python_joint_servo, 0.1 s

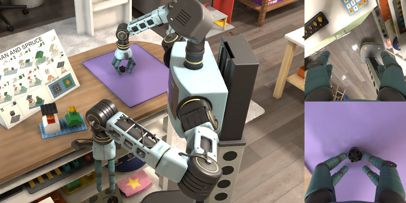R joints 64 109 -94 100 -85 60 -29, 266 -584 25, 0 0 -100, -96 -30 0, 36, tips 19 -26 131, 19 26 131, -19 26 131, -19 -26 131. L joints 151 76 -129 120 111 -102 131, 369 323 287, 0 0 -100, 0 -100 0, 112, tips 19 66 131, 19 -66 131, -19 -66 131, -19 66 131. Torso joints 640. Base. Camera 350 1160 1231, -11 -77 -63, -99 11 3
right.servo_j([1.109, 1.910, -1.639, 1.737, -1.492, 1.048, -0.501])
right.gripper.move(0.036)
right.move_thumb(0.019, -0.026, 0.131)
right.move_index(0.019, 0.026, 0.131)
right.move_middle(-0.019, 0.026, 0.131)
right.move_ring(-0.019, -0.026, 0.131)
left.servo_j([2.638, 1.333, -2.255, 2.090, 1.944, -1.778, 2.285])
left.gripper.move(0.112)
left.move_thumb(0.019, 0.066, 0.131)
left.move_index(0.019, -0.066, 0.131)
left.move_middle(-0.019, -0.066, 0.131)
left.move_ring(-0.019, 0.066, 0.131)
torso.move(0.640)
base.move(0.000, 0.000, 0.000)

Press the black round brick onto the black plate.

right.gripper.move(0.012)
right.move_thumb(0.019, -0.015, 0.131)
right.move_index(0.019, 0.014, 0.131)
right.move_middle(-0.019, 0.016, 0.131)
right.move_ring(-0.019, -0.014, 0.131)
